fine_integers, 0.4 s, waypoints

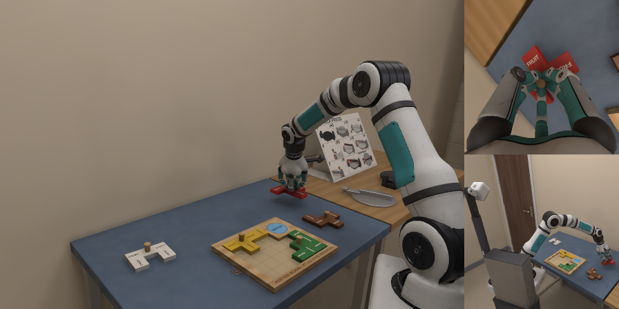R 490 -515 80, 7 -39 -92, 45 83 -32, 12, tips 0 -14 146, 13 -4 146, 8 12 146, -8 11 146, -14 -4 146. Base. Camera 177 674 561, 42 -86 -29, -90 -44 3
48956,-51481,8030,6597,28555,-5607,1227,0,-1446,14611,1287,-410,14636,820,1220,14602,-780,1070,14603,-1419,-391,14564,0,0,0

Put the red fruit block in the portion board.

48917,-51426,8435,6598,28587,-5592,0,0,222,13543,-988,379,13049,-555,-780,13011,628,-917,13008,668,209,13178,-13,-20,-1
